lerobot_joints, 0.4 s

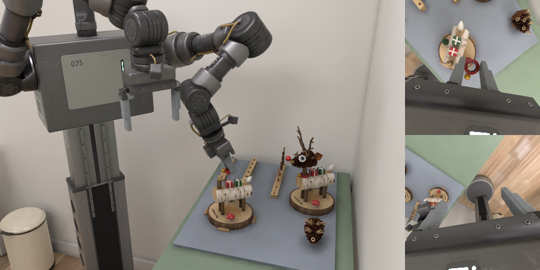R joints 142 -11 -137 83 -34 57 -169, 527 3 1352, 0 0 -100, 0 -100 0, 110. L joints 109 19 -135 131 -74 -7 96, 406 309 1089, 7 42 -91, 99 -15 1, 29. Torso joints 920. Base. Camera 1314 -322 1662, -80 47 -38, 51 86 -2
{"right_j1.pos": 142.3, "right_j2.pos": -10.6, "right_j3.pos": -137.4, "right_j4.pos": 83.2, "right_j5.pos": -34.1, "right_j6.pos": 56.9, "right_j7.pos": -169.1, "right_grip.pos": 100, "left_j1.pos": 109.0, "left_j2.pos": 18.7, "left_j3.pos": -135.0, "left_j4.pos": 130.6, "left_j5.pos": -74.0, "left_j6.pos": -7.1, "left_j7.pos": 96.3, "left_grip.pos": 27, "t1.pos": 920.0, "forward.pos": 0.0, "left.pos": 0.0, "turn_left.pos": 0.0}

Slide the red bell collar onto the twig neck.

{"right_j1.pos": 142.2, "right_j2.pos": -10.7, "right_j3.pos": -137.5, "right_j4.pos": 83.1, "right_j5.pos": -34.1, "right_j6.pos": 56.8, "right_j7.pos": -169.1, "right_grip.pos": 100, "left_j1.pos": 103.9, "left_j2.pos": 15.3, "left_j3.pos": -136.2, "left_j4.pos": 137.2, "left_j5.pos": -73.9, "left_j6.pos": -10.2, "left_j7.pos": 112.6, "left_grip.pos": 23, "t1.pos": 920.6, "forward.pos": 0.0, "left.pos": 0.0, "turn_left.pos": 0.0}
